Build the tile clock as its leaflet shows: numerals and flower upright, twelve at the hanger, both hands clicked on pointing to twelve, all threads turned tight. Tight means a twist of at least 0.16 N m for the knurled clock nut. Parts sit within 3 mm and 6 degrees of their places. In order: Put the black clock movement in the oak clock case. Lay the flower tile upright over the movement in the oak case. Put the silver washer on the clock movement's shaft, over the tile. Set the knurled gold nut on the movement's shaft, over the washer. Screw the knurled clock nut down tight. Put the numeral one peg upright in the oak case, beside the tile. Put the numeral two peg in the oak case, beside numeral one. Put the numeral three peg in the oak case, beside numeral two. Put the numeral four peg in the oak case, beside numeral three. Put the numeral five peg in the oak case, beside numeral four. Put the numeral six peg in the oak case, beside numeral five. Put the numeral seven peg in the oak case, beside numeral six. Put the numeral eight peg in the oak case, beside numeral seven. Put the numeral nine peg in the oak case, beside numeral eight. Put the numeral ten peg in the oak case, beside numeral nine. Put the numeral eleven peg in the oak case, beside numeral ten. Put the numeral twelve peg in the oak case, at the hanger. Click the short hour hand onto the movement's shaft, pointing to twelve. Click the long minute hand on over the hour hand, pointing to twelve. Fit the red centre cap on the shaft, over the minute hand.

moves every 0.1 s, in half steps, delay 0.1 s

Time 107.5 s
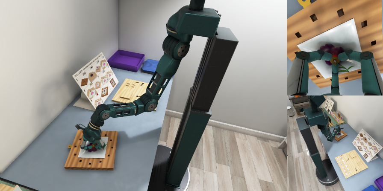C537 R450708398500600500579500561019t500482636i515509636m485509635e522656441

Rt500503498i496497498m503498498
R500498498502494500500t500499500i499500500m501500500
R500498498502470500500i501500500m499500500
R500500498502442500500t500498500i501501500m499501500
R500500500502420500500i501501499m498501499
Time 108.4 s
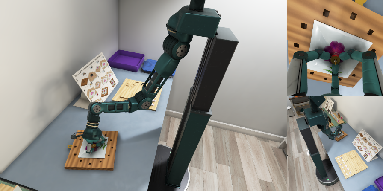C537 R450708398499600501496499600028t500477636i519511635m481511636e511651440

R498500502500400498500i501500501
R498498500500400500500
R500498498500404500500m499500501
R500500498500414498500
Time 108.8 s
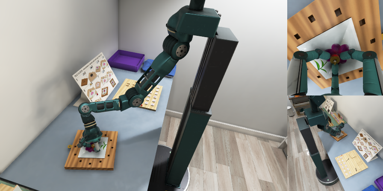C537 R450708398499600500429499570029t500477636i520511636m481511636e499643435

R500500500500430498500
R500498500500460500500
R500498500500486500500
hold
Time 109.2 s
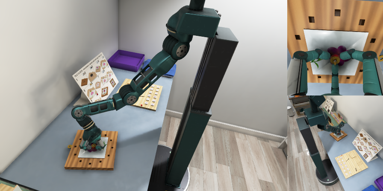C537 R450708398500600499409500542029t500477636i520511636m480512637e494638432

hold
Rt500503500i498499500m503498500
Rt500505500i496498500m505497500
Rt500505500i496498500
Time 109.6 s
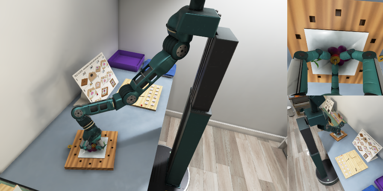C537 R450708398500600499410500543025t500480636i518511636m482510637e494637432

R500500500500506500500t500504500i496498500m505497500
R500500500500530500500t500498500i496497500m500500499
R500500500500558500500t500500498i498499498m503498497
R500502500500580500500t500504497i495497496m506496495
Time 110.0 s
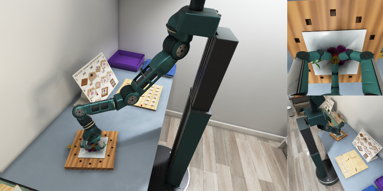C537 R450708398500600500422500562022t500480636i516509637m483510637e497641434

R500502502500592500500t500507496i493496494m510494494
R500500500500598500500
R500500500500600500500
R500498500500600502500m508495495
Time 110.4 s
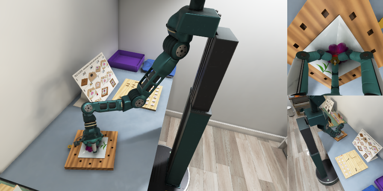C537 R450708398500600501483499598019t500482635i515509635m485509636e508650439

R500500500500598502500
R502500500500598502500m508495495
R502498500500598502500
R500500500498588500500
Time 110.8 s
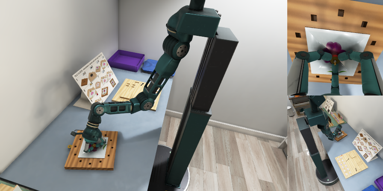C537 R450708398500600501554499584019t500482635i515509636m485509636e519655441

R500498500498570500500
R500498500500540502500
Rt500504498i494496496m507495495
R500498500500502500500t500503498i496497497m506496496
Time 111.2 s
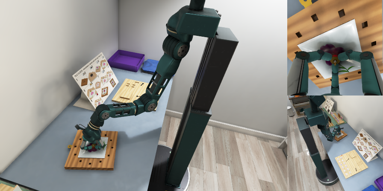C537 R450708398500600500579500561019t500482635i515509636m485509636e522656441

Rm506496496
Rt500502499i497498498m504497497
Rt500501499i499499499m502499499
R500500500500494500500t500499500i501500500m499500500
R502500500500470500500t500499500
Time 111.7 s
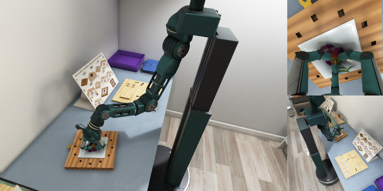C537 R450708398500600500578500563021t500481636i516509636m484510637e522656441

R502500500502444500500t500498500i501501500m499501500
R500500500502422500500t500498500i502501500m498501500
R498500500500406498500t500497500i503501500m497502500
R498500502498402498500t500498500m498501500
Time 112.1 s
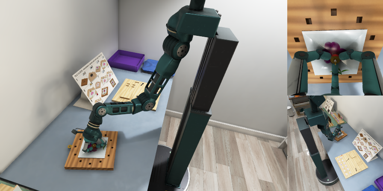C537 R450708398500600501533499594026t500478636i518511636m482511637e516654441

R498500500498402500500
R500500500500400500500
R500500500500400500500m499500500
R498500500500400500500
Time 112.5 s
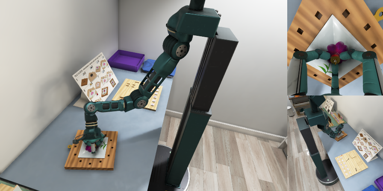C537 R450709398499600500459499591029t500477636i519511636m481511637e505648438

R498500500500404498500i501500500
R500498498500414498500
R500498498500430500500
R500498500500460500500
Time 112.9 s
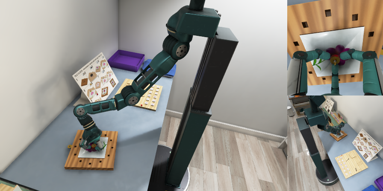C537 R450708398499600499412500548029t500477636i520512636m480512637e495639432

R500498500502486500500t500500501
R500500500
hold
Rt500503500i498499500m503498500
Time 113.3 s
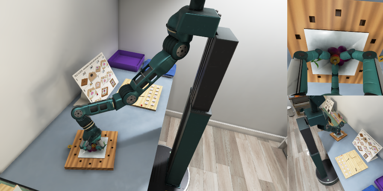C537 R450708398500600500410500543030t500477637i520512636m480512637e493637431

R500500500t500505500i496498500m505497500
Rt500505500i496498500
Rt500504500i496498500m505497500
R500500500500506500500t500499499i498499500m500500499
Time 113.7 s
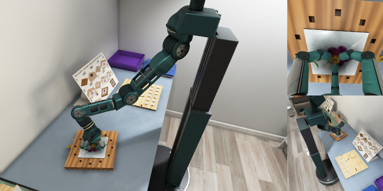C537 R450708398500600500410500543021t500482637i517510637m484509638e493637431

R500500500500530500500t500501498i497498498m504498497
R500500500500556500500t500504496i494497495m507496494
R500500500498580500500t500507496i492495494m510494493
R500500500498594500500t500506497i493496495m509495494
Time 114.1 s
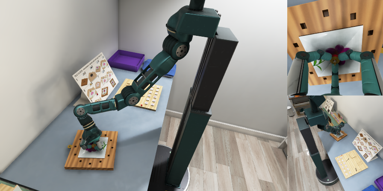C537 R450709398500600500433500574019t500482636i515509635m485509636e499643435

R502498500500598500500i494496496
R502498500500598502500m508495495
R500500500500600502500
R500498500500600500500m508495495
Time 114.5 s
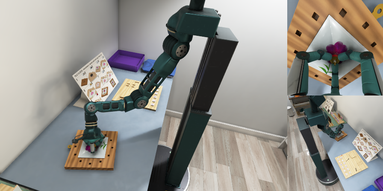C537 R450709398500600501502499600019t500482636i515509635m485509636e511652440

R502498500500598500500
R500500498500596502500
R500500498500586502500
R500498498500572502500
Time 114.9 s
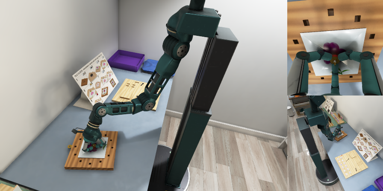C537 R450709398500600500566500575019t500482636i515509635m485509636e520656441

R500498498500542502500
hold
R498498498500502500500
hold
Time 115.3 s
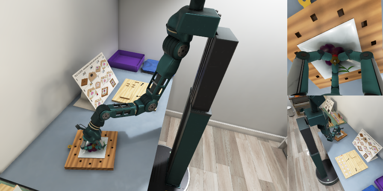C537 R450709398499600500579500561019t500482636i515509635m485509636e522656441

Rt500504498i495497497m506496496
Rt500501499i498499499m502498499
R500498498500494498500t500499500i501500500m499500500
R500500500500470498500t500498500
R500500500502442500500t500498500i501501500m499501500
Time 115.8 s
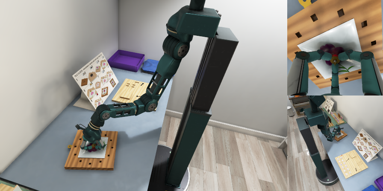C537 R450708398500600500577500564022t500481636i517510636m483510637e521656441

R500500500502418500500t500498499i502501499m498501499
R500500500500406498500t500497499i503501499m497502499
R500502500500402498500t500498500
R498500500500400500500i501501501
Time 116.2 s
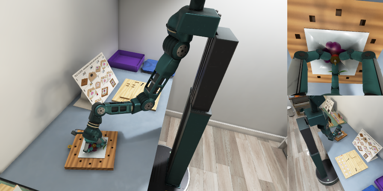C537 R450708398499600501525499597027t500478635i519511635m481511636e514653441

R498500500500400498500m499501501
R500500500500400498500i501500501
R500500500500400498500
R500498500500404498500
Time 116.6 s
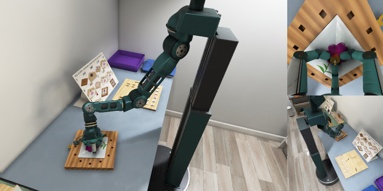C537 R450709398499600500451499587029t500477636i520511636m480512636e501645437

R500498500500414500500
R500500500500428500500
R500500500500458498500
hold
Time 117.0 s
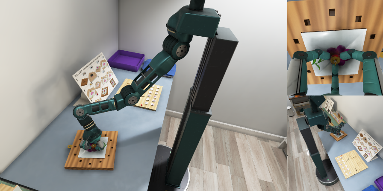C537 R450709398499600500410500545030t500477636i520511636m480512637e494637432

hold
hold
Rt500503501i498499500m503499500
Rt500505501i496498500m504497500
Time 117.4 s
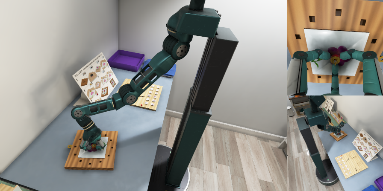C537 R450709398500600500410500543028t500478636i520511636m480511637e493637431

Ri496498500m505497500
R500500500500506502500t500504500i496497500m505497500
R500500500500530502500t500499500i496497500m501500500
R500500500500556500500t500501498i498499498m503499498
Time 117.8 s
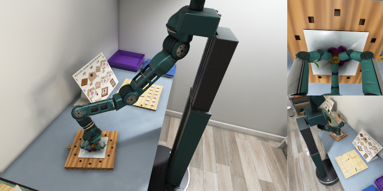C537 R450708398499600500414499551021t500481637i516509637m484509638e495639433

R498500500500580500500t500504497i495497496m506497496
R500502502500594500500t500506496i493496494m509495493
R500500502498598500500t500506496i493496495m509494493
R502498502498598500500m509495494
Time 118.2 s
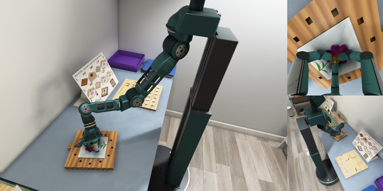C537 R450709398500600500464500593019t500482636i515509636m484509636e505648438

R502498500500600500500
R502498500500600500500
R502498500500598502500
R502498500500596502500
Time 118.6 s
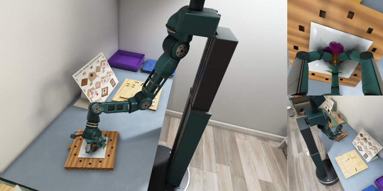C537 R450709398501600500538499592019t500482636i515509636m485509636e517654441

R502498500500586502500
R500498500500572502500
R500498500500542502500
hold
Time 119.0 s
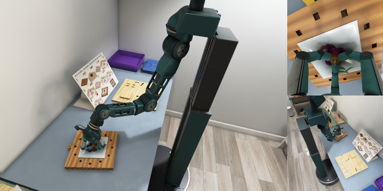C537 R450709398500600499579500562019t500482636i515509636m485509636e522656441

Rt500504498i494496497m507495496
R500498498502500500500t500503498i496497497m505496496
Rm506496496
Ri495497497m506495496
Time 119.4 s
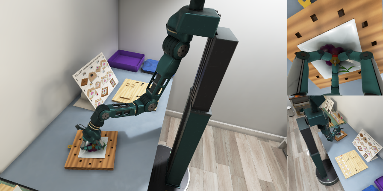C537 R450709398500600500579500561019t500482636i515509636m484509636e522656440

Rt500503498i496497497m505496496
R500498500t500501499i498499499m502499499
R500498500500494500500t500499500i501500500m499500500
R500500500500470500500t500499500m499501500
R502500500500444500500t500498500i502501500m499501500
R500500502500422500500t500497500i502501500m498501500
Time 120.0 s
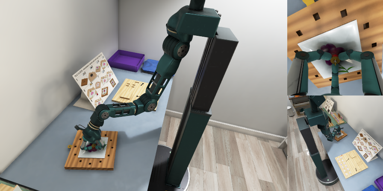C537 R450709398500600500569500573023t500480636i517510636m483510637e520655441

R500500502500406500500t500497500i503502500m497502500
R498500500500400500500
R498500500500400500500
R498500500500402500500
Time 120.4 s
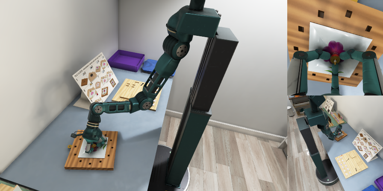C537 R450709398499600500505500600029t500477636i520511636m480511637e511651440

R498500500500402498500
R500500500500400498500
R500500500500402500500
R500500500500414500500
